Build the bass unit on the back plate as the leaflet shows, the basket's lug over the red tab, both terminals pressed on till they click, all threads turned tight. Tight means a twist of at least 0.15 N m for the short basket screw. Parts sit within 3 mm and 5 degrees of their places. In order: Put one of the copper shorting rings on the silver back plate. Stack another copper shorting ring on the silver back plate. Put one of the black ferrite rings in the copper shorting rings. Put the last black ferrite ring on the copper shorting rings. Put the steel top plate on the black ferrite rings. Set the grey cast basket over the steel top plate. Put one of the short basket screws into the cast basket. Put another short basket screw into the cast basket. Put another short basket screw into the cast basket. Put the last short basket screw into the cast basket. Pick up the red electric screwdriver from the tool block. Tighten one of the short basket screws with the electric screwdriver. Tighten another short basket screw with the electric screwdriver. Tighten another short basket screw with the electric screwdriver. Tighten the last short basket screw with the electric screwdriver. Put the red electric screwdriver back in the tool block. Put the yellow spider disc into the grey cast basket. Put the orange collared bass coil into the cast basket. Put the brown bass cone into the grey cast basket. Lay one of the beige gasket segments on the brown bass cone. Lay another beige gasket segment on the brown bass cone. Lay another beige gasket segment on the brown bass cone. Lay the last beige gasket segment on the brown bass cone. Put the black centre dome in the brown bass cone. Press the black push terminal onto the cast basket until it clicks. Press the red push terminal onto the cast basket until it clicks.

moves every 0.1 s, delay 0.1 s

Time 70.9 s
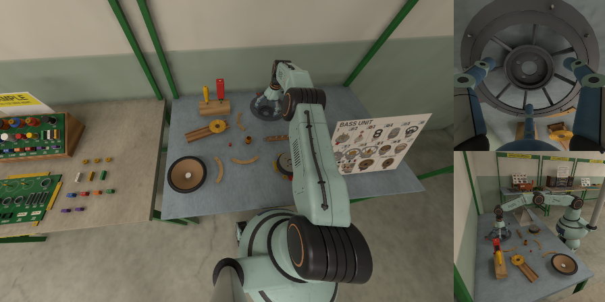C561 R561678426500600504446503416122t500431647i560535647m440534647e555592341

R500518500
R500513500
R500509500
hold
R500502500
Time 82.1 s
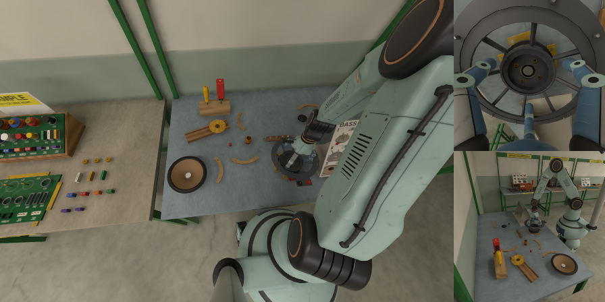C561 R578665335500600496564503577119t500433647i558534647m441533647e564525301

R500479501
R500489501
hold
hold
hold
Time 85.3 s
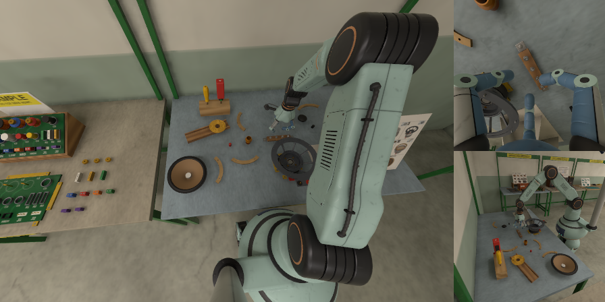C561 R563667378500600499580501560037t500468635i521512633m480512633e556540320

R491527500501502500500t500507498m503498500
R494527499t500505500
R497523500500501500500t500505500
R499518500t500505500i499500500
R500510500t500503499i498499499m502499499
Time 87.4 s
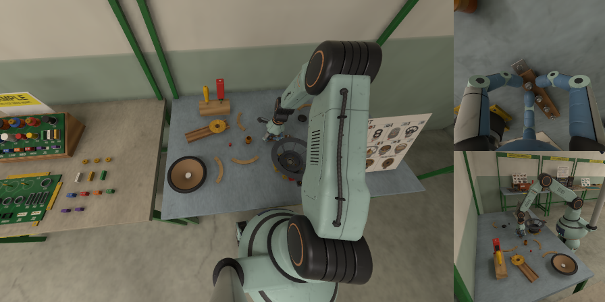C561 R560687377500600500581500558020t500482633i516509633m484509633e556552328

Rt500504500i495497500m505498500
Rt500504500i495497500m505498500
Rt500504500i495497500m505498500
Rt500500499i498499498m502499498
Rt500502497i495498495m505497495
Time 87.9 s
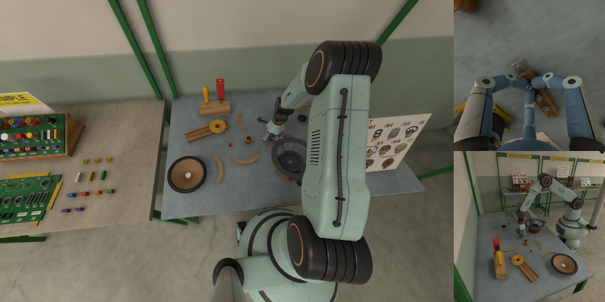C561 R560687377500600500581500558009t500487633i511506634m489507634e556552328

hold
Ri496498497m503498497
Rt500502499i498498499m502498499
Ri499499500
R500501499
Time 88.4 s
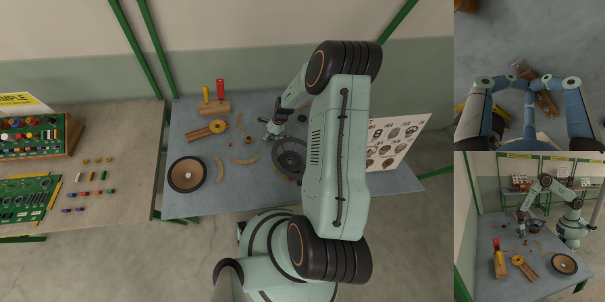C561 R560687377500600500581500558006t500488631i508505631m491506631e556552328

hold
R500498500
R500493500
R500482500
R501472500t500502499i499498499m502497499
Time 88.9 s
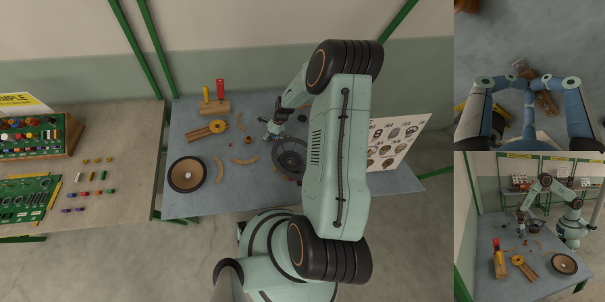C561 R560684376500600500581500558006t500488631i508505631m491505631e555549326

R504462498500503502500
R506456495500505503500i497498498m503498498
R507455486501506503500
R507462474501507503500
R508471462501507503500
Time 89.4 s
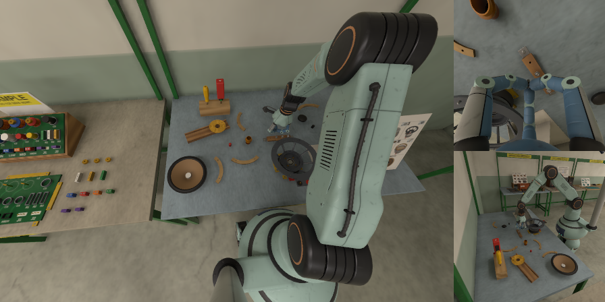C561 R563663372496600502585502552005t500488631i508505631m491505631e557533312

R510482453501507503500
R513494450502508503500
R515503450502508503500
R515510457501506502500
R514513466500504502500
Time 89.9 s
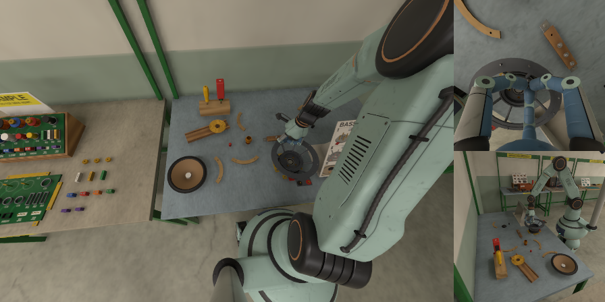C561 R569657349492599507591505540005t500488631i508505631m491505631e560522299

R509516479
R505519490500501500500
R502525496
R500528500
R500522501
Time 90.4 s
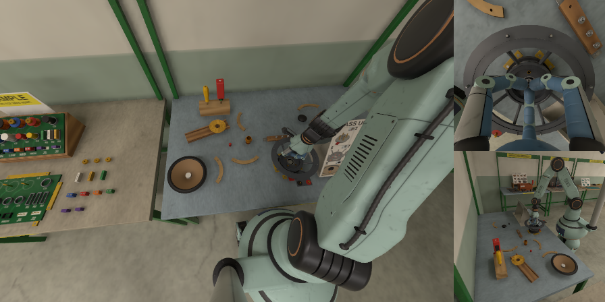C561 R573669339490599508593506536005t500488631i508504631m491505631e566527304

R500513500
R500508500
R499506500
R500503500
hold
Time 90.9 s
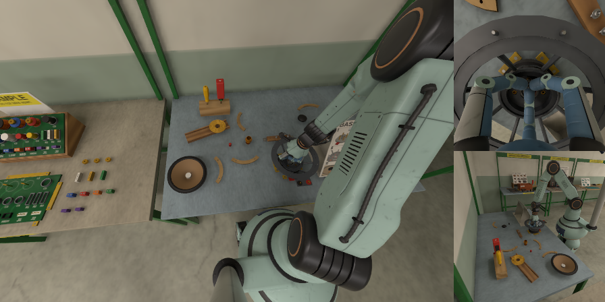C561 R573675339490599508593506537005t500488631i508504631m491505631e568531308

hold
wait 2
R500501500
R500503500
R500503500
R500502500
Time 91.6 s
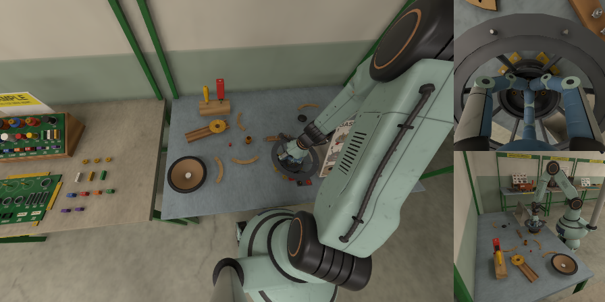C561 R573676339490599508593506537005t500488631i508504631m491505631e568531309

hold
hold
Rt500502500i498499499m502499499
Rt500499500i501501500m499501500
Rt500497501i505503501m496502501
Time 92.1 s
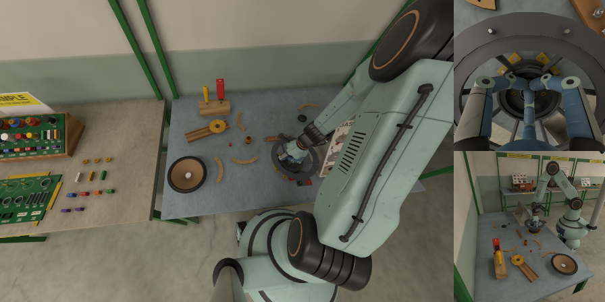C561 R573676339490599508593506537005t500488631i508505631m491505631e568531309

Rt500496501i506503501m495503501
Rt500496502i506504502m495503502
Ri505503502
Ri504502502
Ri503502502
Rt500499500
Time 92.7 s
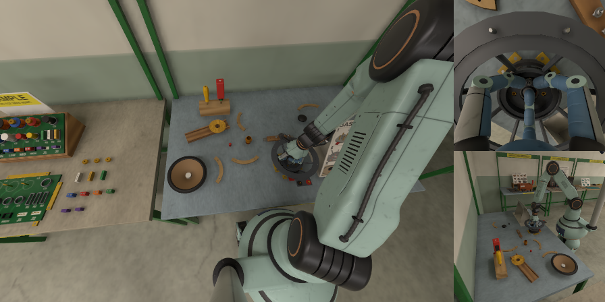C561 R573676339490599508593506537017t500484632i514508633m486508633e568531309

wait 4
R500491500
R500479500
R500469500i499499499
R500464501t500496500i502501499m497502500
R500466506499499500500
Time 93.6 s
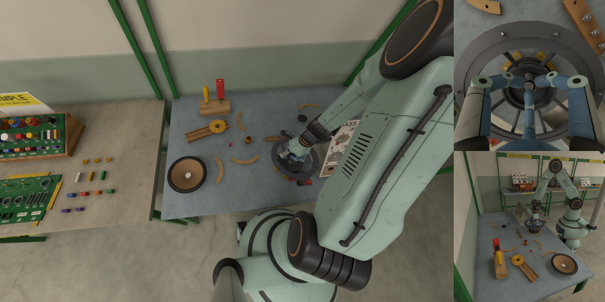C561 R573666339490599508593506537018t500483633i515509633m486508633e565523299

R499473514498498499500t500497500
R498479528498496498500
R496483541498494498500
R495491548498493498500
R495500550498492497500
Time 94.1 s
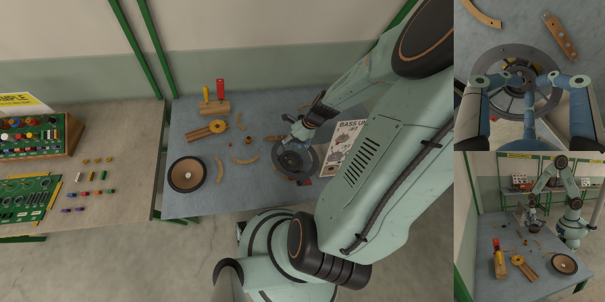C561 R572653353493600505590505543024t500480633i518510633m483510633e561523300

R495511547498492497500
R495521542499493497500
R496532532499494497500
R497540523499494497500
R499543513500495498500
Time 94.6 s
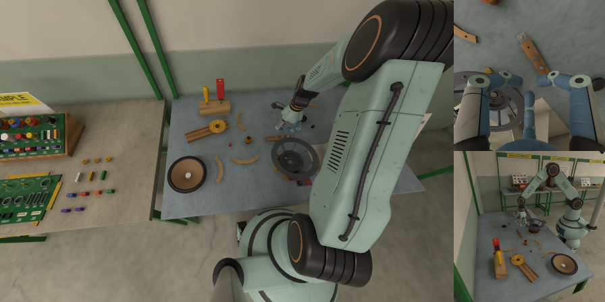C561 R570661374498600500584502554024t500480633i518510633m483510633e560536315

R500542505501497499500
R500532501
R499521499501499500500
R499511499
hold
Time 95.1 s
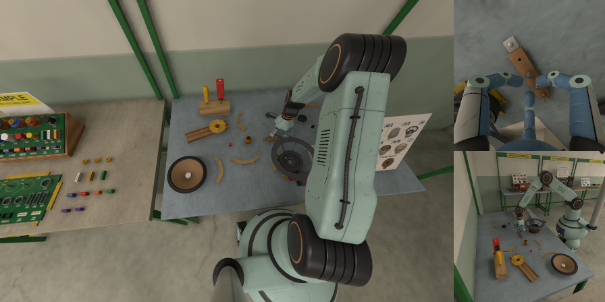C561 R569681377500600500581501558024t500480633i518510633m483510633e560549325

hold
R501500500
hold
R500500500
R500504500
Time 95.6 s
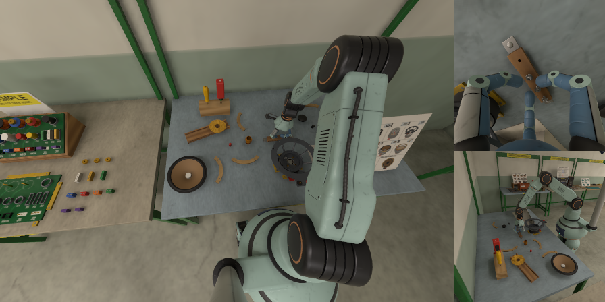C561 R569681377500600500581500558024t500480633i518510633m483510633e560549325

R500511500
R500515500
R500513500
R500508500
hold
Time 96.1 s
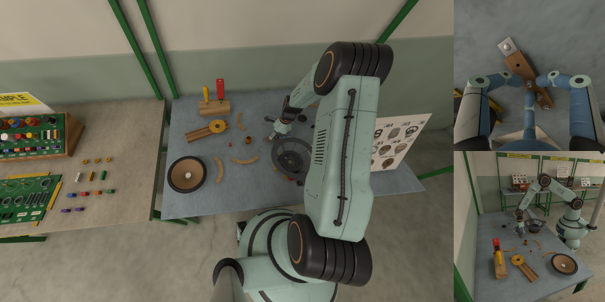C561 R569687377500600500581500558024t500480633i518510633m483510633e561553328

hold
Rt500506500i495497500m505497500
hold
hold
Rt500504500i495497500m505497499
Rt500504500i495497500m505497500
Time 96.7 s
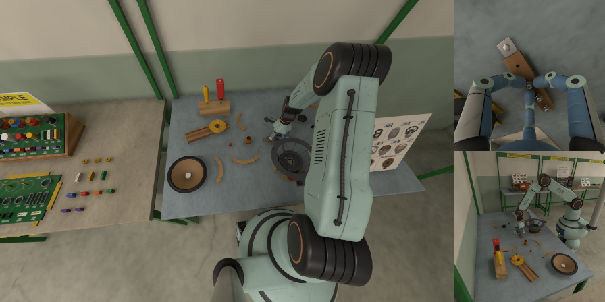C561 R569687377500600500581500558013t500486633i513508633m487508633e561553328

Rt500504500m505497500
Rt500500499i498499498m502499498
Rt500502497i495497495m504497495
hold
Ri497498497m503498497
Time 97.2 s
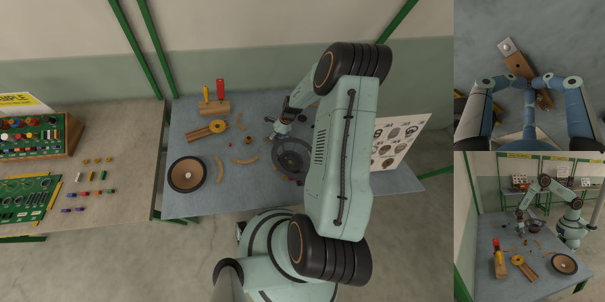C561 R569687377500600500581500558008t500487632i510506632m491506631e561553328

Ri498499499m501499499
hold
Rt500501500
hold
R500498500
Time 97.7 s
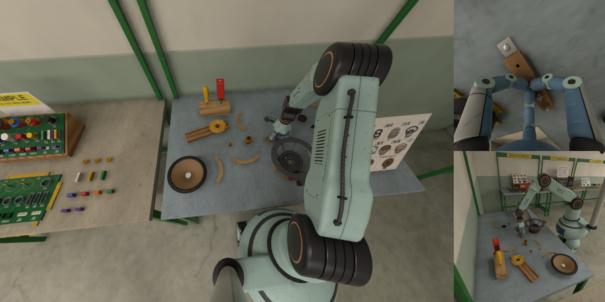C561 R569687377500600500581500558006t500488631i509506631m491505631e561553328

R500493500
R500483500t500502499i498498499m502499499
R500472499
R501460496500498499500i497498499m503498499
R503452491501495498500
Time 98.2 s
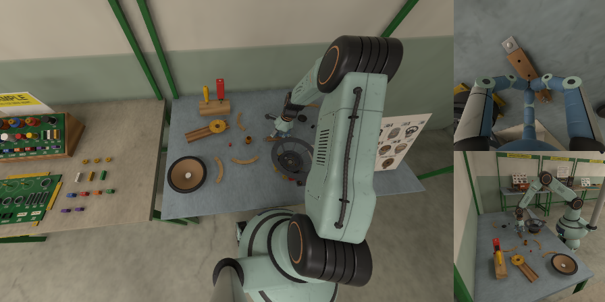C561 R569679377500600500581500558005t500489631i509505631m491505631e560548325

R506451482501493497500
R510455472501493497500
R513464463502493498500
R515473457502492498500
R517485453501492497500
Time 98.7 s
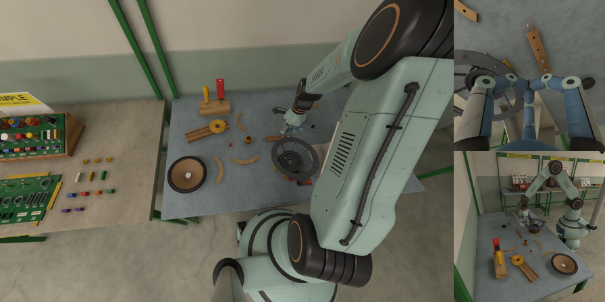C561 R574654363504600505572493569005t500488631i509505632m491505632e559524302

R517496452501493497500
R514509459501494498500
R511520467501495499500
R507531480501497499500
R504537491500498499500
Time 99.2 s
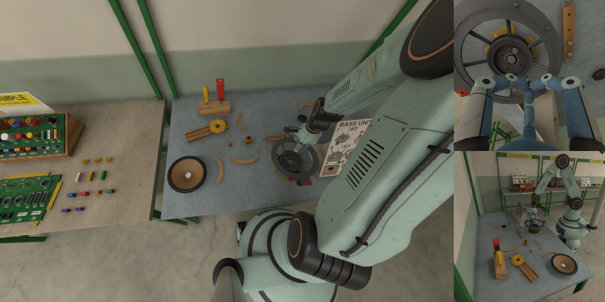C561 R582657342507599509564489576005t500489631i508505631m492504631e563521297

R501536497
R500530499
R500520500
R500511500
R500507500
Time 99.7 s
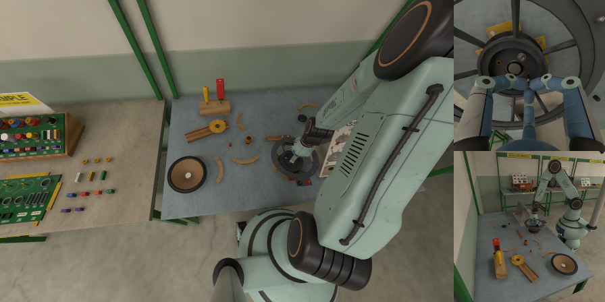C561 R583673340508599509562489577004t500489631i508505631m492504631e566530307

R500505500
R500503500
hold
hold
hold
hold
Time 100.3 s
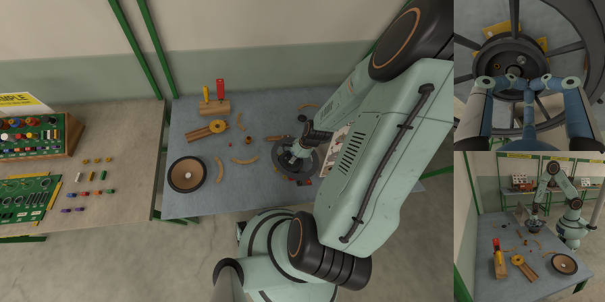C561 R583675340508599509562488577004t500489631i508505631m492504631e567531308

R501501500
R501502500
R500502500
R500502500
R500502500
R500502500
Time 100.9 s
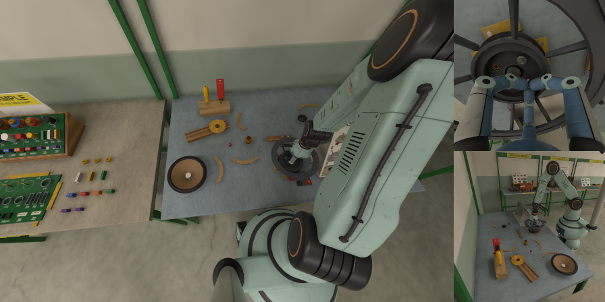C561 R583676340508599509562488577004t500489631i508505631m492504631e567531309

R500500500
hold
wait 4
R500498500
R500497500
R500497500
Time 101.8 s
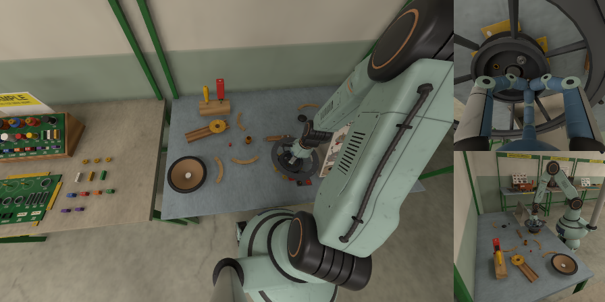C561 R583675340508599509562488577004t500489631i508505631m492504631e567531308

hold
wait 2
R500501500
R501502501
R501502501
R500502500
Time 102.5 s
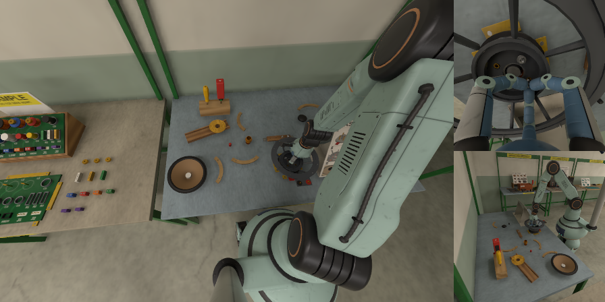C561 R583675340508599509562488577004t500489631i508505631m492504631e567531309

R500502499
R500500500
hold
hold
hold
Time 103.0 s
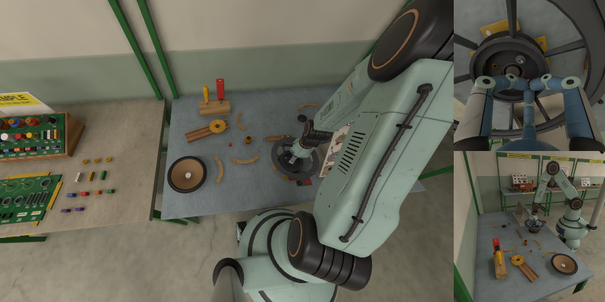C561 R583676340508599509562488577004t500489631i508505631m492504631e567531309

hold
hold
R500499499
R500498499
R500498500
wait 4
R500501500
R500502500
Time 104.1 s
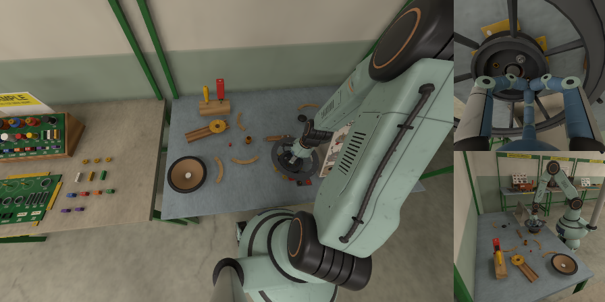C561 R583675340508599509562488577004t500489631i508505631m492504631e567531308

R500502500
R500502500
R500502500
R500502500
hold
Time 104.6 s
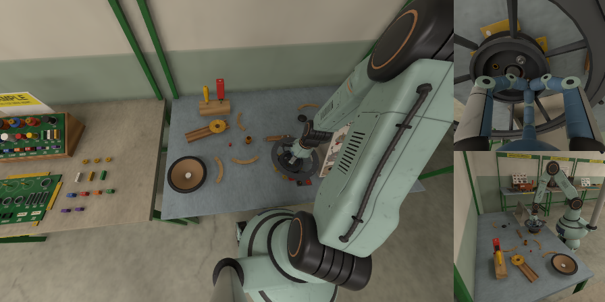C561 R583676340508599509562488577004t500489631i508505631m492504631e567531309

R500500500
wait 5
R500498500
R500497500
R500497500
R500499500
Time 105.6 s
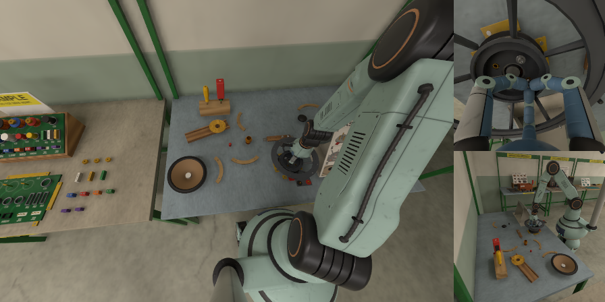C561 R583675340508599509563488577004t500489631i508505631m492504631e567531308

hold
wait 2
R500501500
hold
R499502500
R499502500
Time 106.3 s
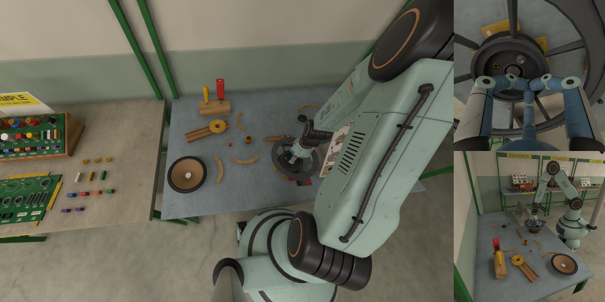C561 R583675340508599509562488577004t500489631i508505631m492504631e567531309

R500502500
R500502500
R500500500
hold
hold
hold
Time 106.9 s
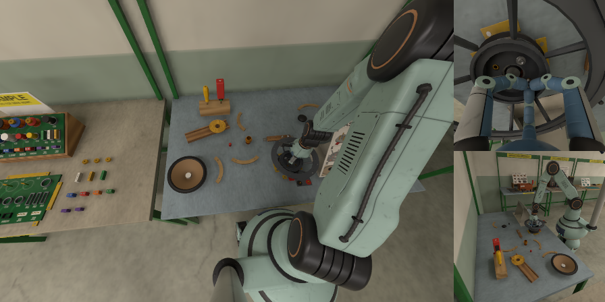C561 R583676340508599509562488577004t500489631i508505631m492504631e567531309

hold
hold
hold
R500498500
R500497500
R500498499
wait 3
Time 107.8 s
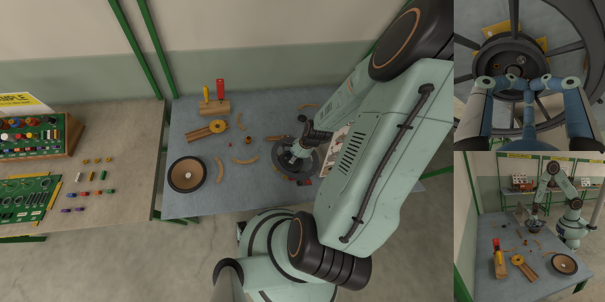C561 R583675340508599509562488577004t500489631i508505631m492504631e567531308

hold
R501501501
R501502501
hold
R500502500
R500502500
R500500500
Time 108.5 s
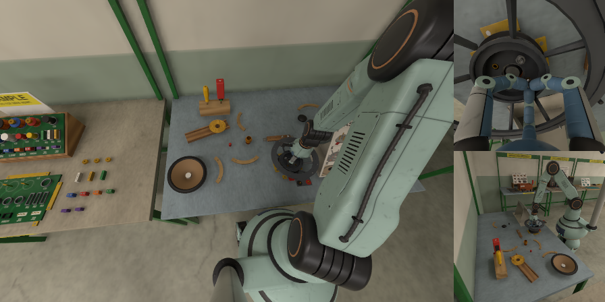C561 R583676341508599509562488577004t500489631i508505631m492504631e567531309

hold
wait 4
R500500499
R499500499
hold
R500500500
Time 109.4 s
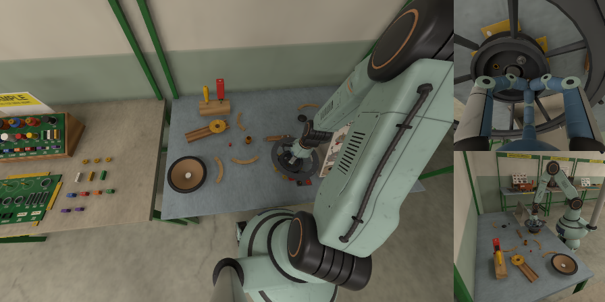C561 R583676340508599509562488577004t500489631i508505631m492504631e567531309

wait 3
R500501500
hold
R500501500
R500502500
hold
R500500500
hold
hold
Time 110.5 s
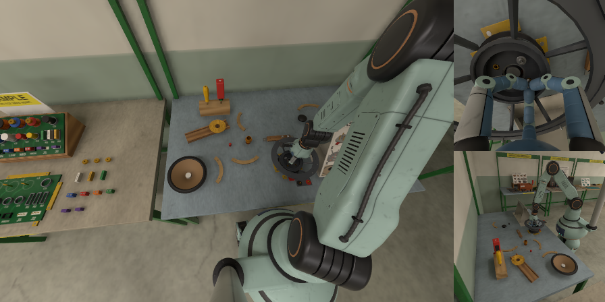C561 R583676340508599509562488577004t500489631i508505631m492504631e567531309

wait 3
Rt500502499i497498498m503499498
Rt500501500i499500499m501500499
Rt500498501i503502501m497502501
Rt500495501i506503501m495503501
Rm494504502
Rt500496501i506503501m495503501
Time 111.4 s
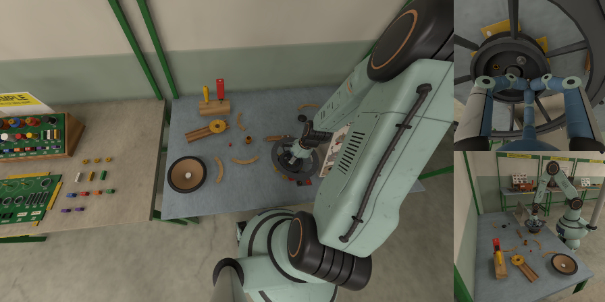C561 R583676340508599509562488577010t500486632i511506632m489506632e567531309

hold
Ri503502501
hold
Rt500501500i502501502m499501501
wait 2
Ri501501501
R500499500i500500501
R500490500
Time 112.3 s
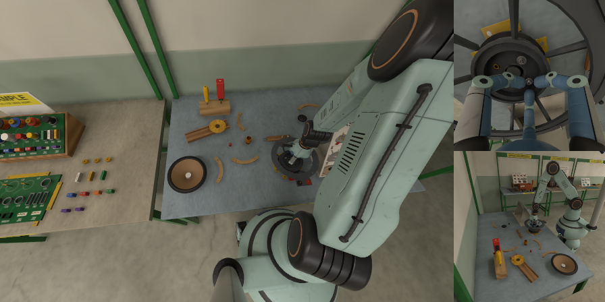C561 R583676340508599509562488577017t500484633i515509633m486508633e567531309

R500480500
R500469500i499499499m501499500
R500464501t500496500i502501499m497501500
R499467505500501500500
R499473513499503501500
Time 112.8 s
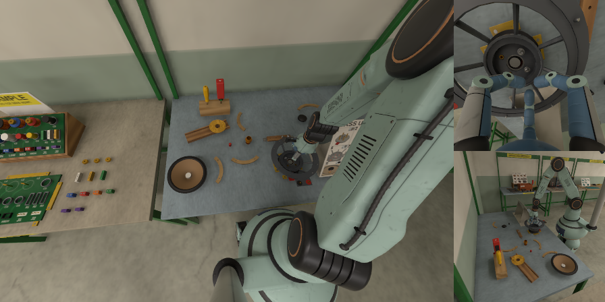C561 R583661341508599509563488577019t500483633i515509633m485509633e563521297

R497478528498505502500
R495483541498506502500
R494492548498507502500
R494500550497508503500
R495511547498508503500
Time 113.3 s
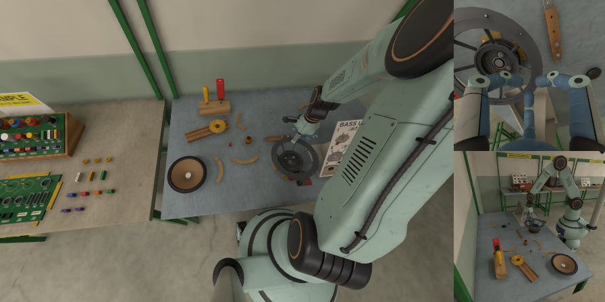C561 R581652357506600506570492571023t500480633i517510633m483510633e561523300

R496521542499507502500
R496533532499507502500
R497541523499507502500
R499543513500505502500
R500541505500503502500
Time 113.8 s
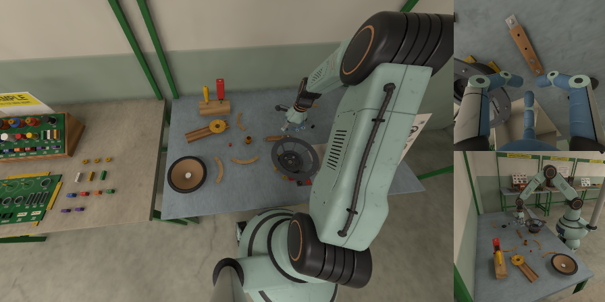C561 R578666377501600500580499561023t500480633i517510633m483510633e563540318

R500532501
R500521500
R500511499
hold
hold
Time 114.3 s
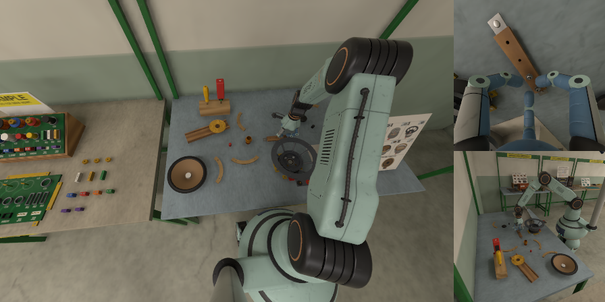C561 R578681378500600500581500558023t500480633i517510633m483510633e565550325

hold
R500508500
R499515500
R499515501
R500510501
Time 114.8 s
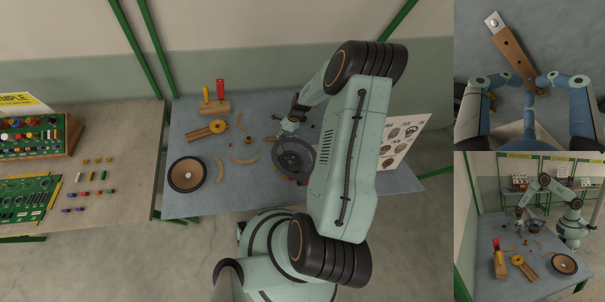C561 R578685378500600500581500558023t500480633i517510633m483510633e566554327

R500505500
hold
hold
Rt500506500i496498500m505498500
hold
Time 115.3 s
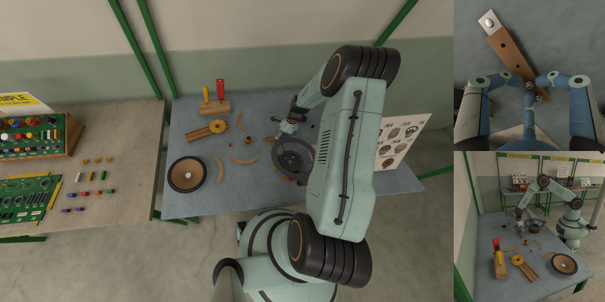C561 R578687378500600500581500558023t500480633i517510633m483510633e566554328

Ri496498500m505498500
Rt500504500i495497500m505497500
Rt500504500m505497500
Rt500504500i495497500m505497500
Rt500500499i498499498m502499498
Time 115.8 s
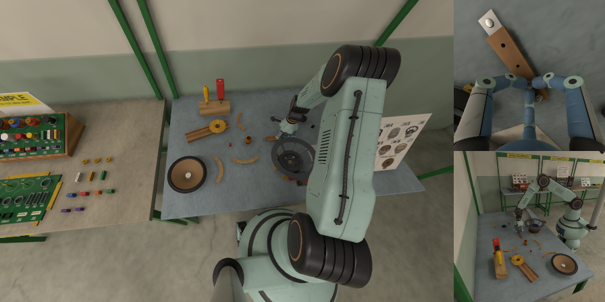C561 R578687378500600500581500558009t500488633i512507633m489506634e566554328

Rt500502498i495497496m504497496
Rt500502497m505497495
Rm504498497
Ri497499498m503499498
hold
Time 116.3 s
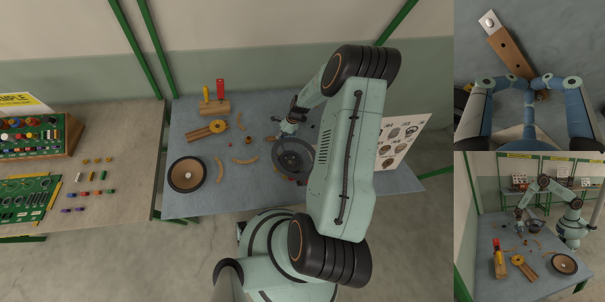C561 R578686378500600500581500558006t500489631i510506632m491505632e566554328

hold
R500498500
R500494500
R500484500
R500474500500501500500
R500462498499506500500
